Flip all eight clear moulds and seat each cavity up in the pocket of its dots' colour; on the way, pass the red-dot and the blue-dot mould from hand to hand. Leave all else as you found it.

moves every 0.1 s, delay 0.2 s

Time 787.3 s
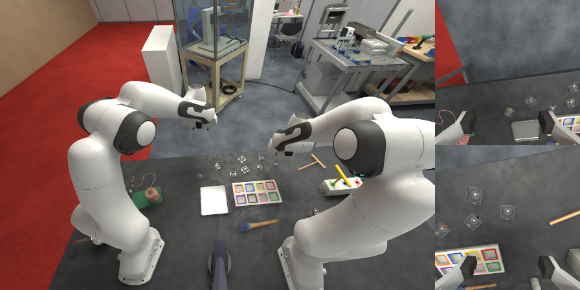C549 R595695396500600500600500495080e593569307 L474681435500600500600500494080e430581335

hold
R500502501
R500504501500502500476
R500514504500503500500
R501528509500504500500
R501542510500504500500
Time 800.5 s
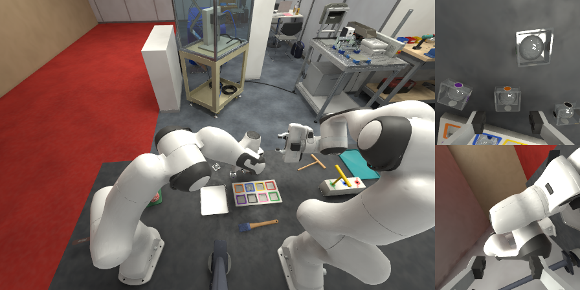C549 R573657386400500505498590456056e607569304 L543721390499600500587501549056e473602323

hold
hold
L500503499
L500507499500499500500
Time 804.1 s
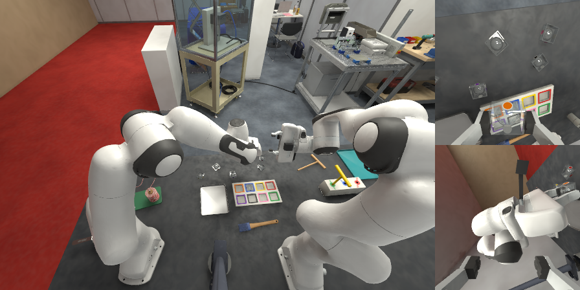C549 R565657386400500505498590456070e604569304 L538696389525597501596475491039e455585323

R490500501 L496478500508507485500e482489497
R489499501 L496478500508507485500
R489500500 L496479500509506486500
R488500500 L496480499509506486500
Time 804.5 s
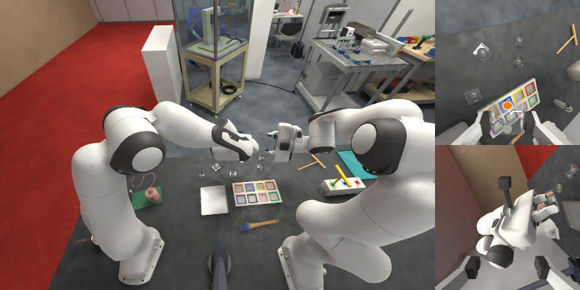C549 R560657386400500505498590456070e602569304 L536686389548587509586455476039e446579322

R489500501 L497481499508507487500
R490500501 L498482500507507487500
R490500500 L499482500507507487500e484496502
R488500500 L499481500508507486500
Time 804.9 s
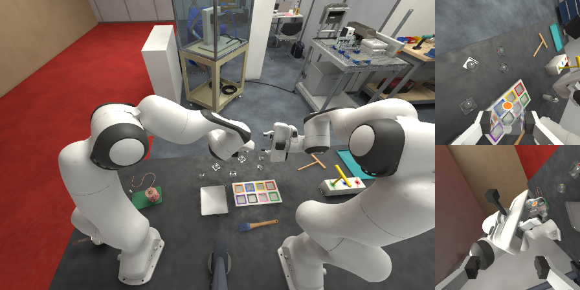C549 R555657386400500505498590456070e600568304 L534677389566573515572443460039e437576323

R488500500 L500481499509508485500
R488500501 L501482499510508485500
R489500501 L501483500510508485500
R489500501 L501483501510508485500
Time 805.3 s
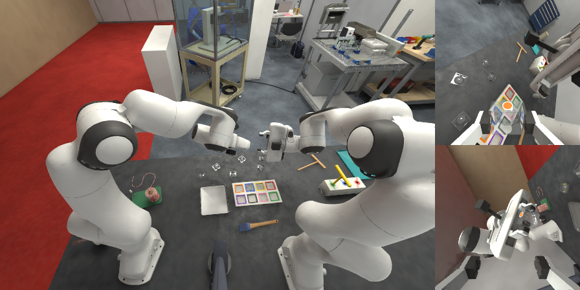C549 R550657387400500505498590456070e599568304 L533669388582555517554437445039e431573321

R488500501 L501485500510508486500
R488500500 L502486499510508486500
R489500500 L503487499510508486500
R490500501 L504488500511508486500
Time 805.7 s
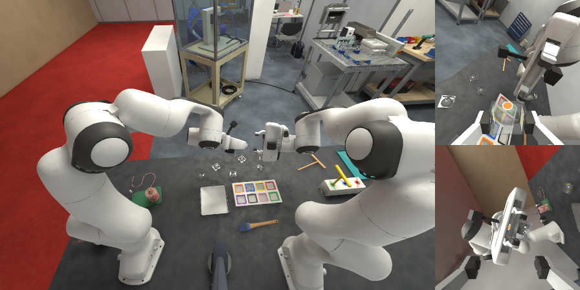C549 R545657387400500505498590456070e598568304 L534663388593535514534438429039e429571318

R490500501 L504491499511509487500
R490500500 L505493498510510487500
R491500500 L506495499509509488500
R492500500 L505497500508507490500
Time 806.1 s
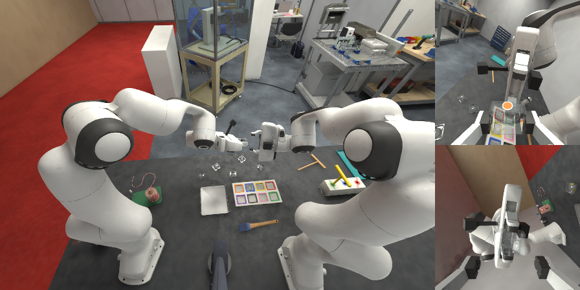C549 R540657387400500505498590456070e597568304 L535658388599514505512446416039e427572321

R495500501 L504498500506506493500
R497500500500500500460 L503499499503504496500
R499499500500500500460
R499498500500500500460 L500499500501500500500
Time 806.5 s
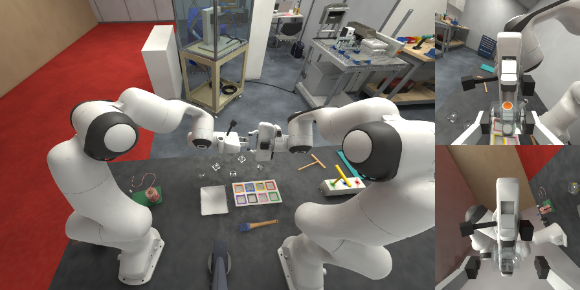C549 R537657387400500505498590456070e596568304 L538657388600501496496455411039e426575328

R500498500500501500460 L500498500
R500499500500500500460
R500500500500500500490
R500500500500500500490
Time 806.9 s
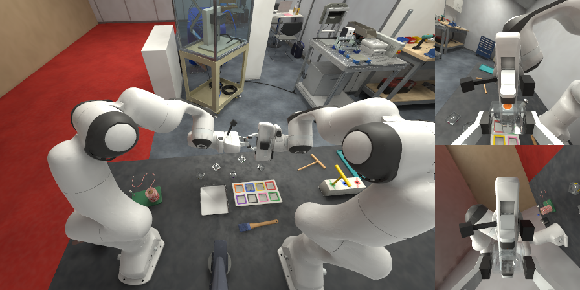C549 R537656387400500506497590456040e595568304 L538656387600500495496457410039e426575328

R500500500500500500490
hold
hold
L500500500500501500500
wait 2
L500500500500500500517
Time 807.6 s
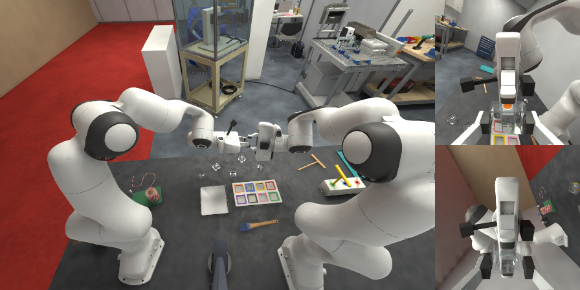C549 R537656387400500506497590456039e595568304 L538656387600500495496456410039e426575328

hold
hold
hold
hold
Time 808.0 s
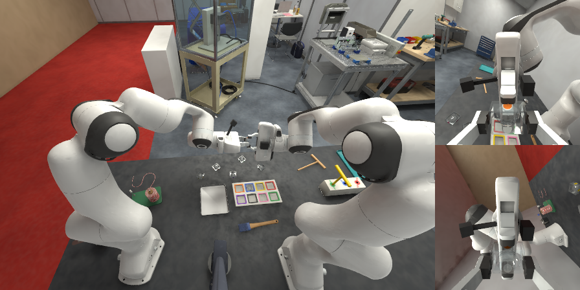C549 R537656387400500506497590456039e595568304 L538656387600500495496456410046e426575328

hold
R501500500500500499500 L499500500500501501500
R504501500501499496500 L496501500502502504500
R506503499502497492500 L492502500504503507500
R507505497503496488500 L486506499506505512500
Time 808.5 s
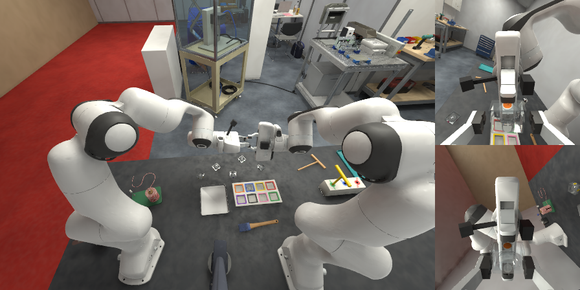C549 R537657387400501505499590456039e595568303 L537657387600502494495457410056e426575328

R507509494503495485500 L480510498507507515500
R506513492503494483500 L477513498507507516500
R503516490503494484500 L475516498507507516500
R500518488503494484500 L473518497507508516500
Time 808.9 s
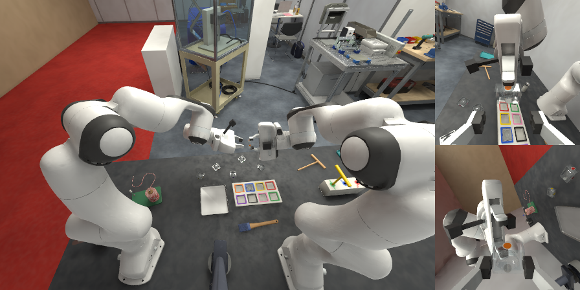C549 R540660385402520499519590461039e592567300 L530660387597521487495464407056e425573323

R499521487502495483500 L470522496507508517500
R498524487502495483500e485499491 L469524496507508517500
R496525486503494484500 L468527496507508517500
R495527484503494484500 L468529495507508516500
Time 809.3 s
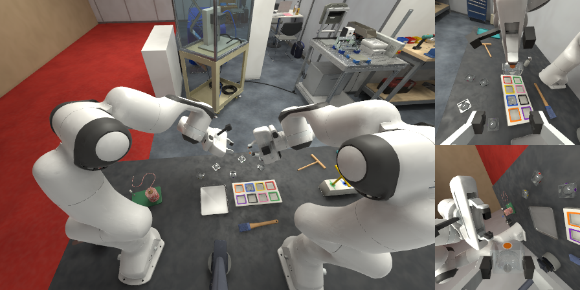C549 R541668380410544492544584467039e588566295 L518668385587545480492473404056e425571319

R494529484503495483500 L468530495507508516500
R493530484503494483500 L467531495507507517500
R492531484503494484500 L467532495507508517500
R492531484503494484500 L468533495507508516500
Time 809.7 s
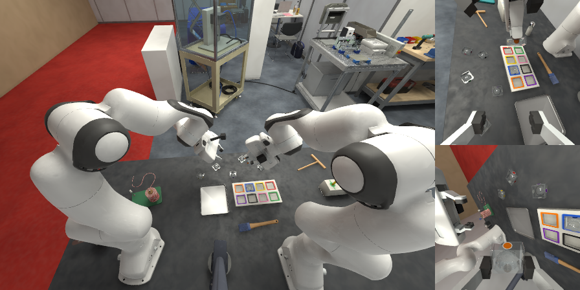C549 R539681374425565487566571475039e583566293 L503681383571567476486480403056e424570317

R492532484503494484500 L469534495508508516500
R492532485503494484500 L472533494508508516500
R492532486504494484500 L473533495508508516500
R492531487504494484500 L474533496508508516500
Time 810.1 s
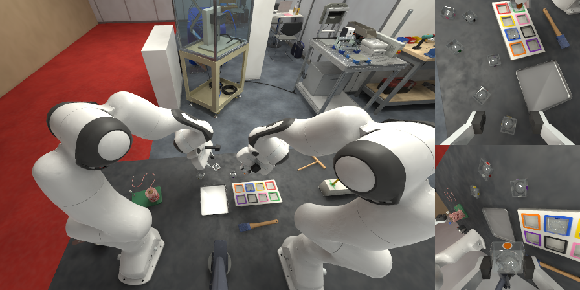C549 R535695367444581483583554485039e584567297 L490695381550584478478487403056e424571319

R493531488505494484500 L477532496508508516500
R494530490505494485500 L479530497509508516500
R494529491506494486500 L483529497510508516500
R496527493506494485500 L487527498511508515500
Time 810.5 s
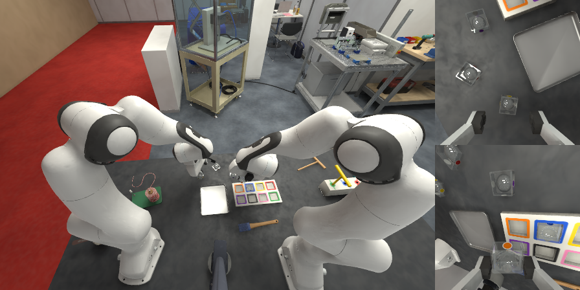C549 R532708361467593484594533497039e588570310 L479709380527595484468492405056e426573323

R497524495506495486500 L491525498510507513500
R499517498505496489500 L495519499508505511500
R501511499504497492500 L497512499506504508500
L499505500
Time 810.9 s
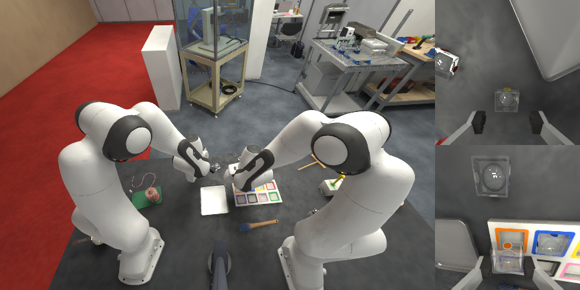C549 R531718359486598489599514506039e581575318 L474719379507600495460498408056e432577328

R501502499
hold
hold
R501503499 L499504501500501500500
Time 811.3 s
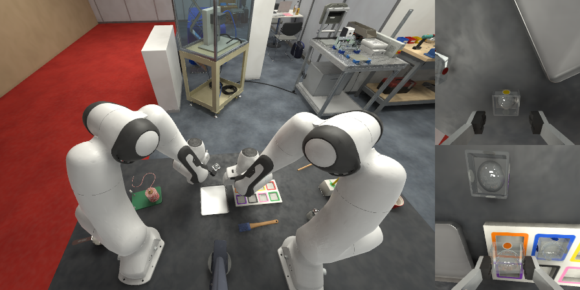C549 R531721359493600492599507509039e576576318 L473722379500600500457500410056e436578328

R501506499500499500500 L499508502500502500500
R501507499 L499510502
R500505500 L500510501
R501504501501500499500 L500510500
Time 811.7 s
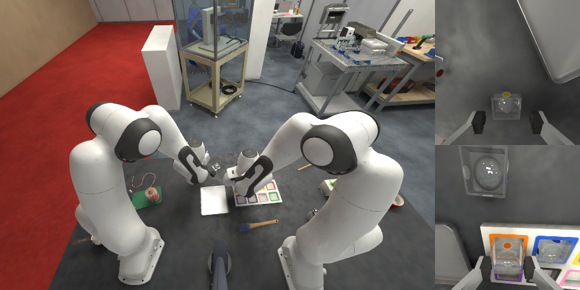C549 R531723358494599492599507510039e576577319 L473724380500600500455500411056e437579330

R501503502 L501508500500500500460
R500503501503501498500 L501505500500500500460
R500503500505501496500 L500503500501500500460
R499504499505500496500 L500501500501500500460
